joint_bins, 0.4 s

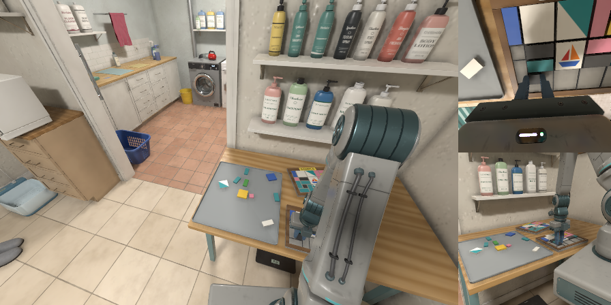R joints 19 29 -3 138 8 12 -16, 369 -122 32, 1 0 -100, -23 -97 0, 22. Torso joints 485. Base. Camera 10 154 749, 78 4 -62, 5 -100 0

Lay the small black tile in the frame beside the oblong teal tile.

128 129 128 128 128 127 128 40 128 128 128 128
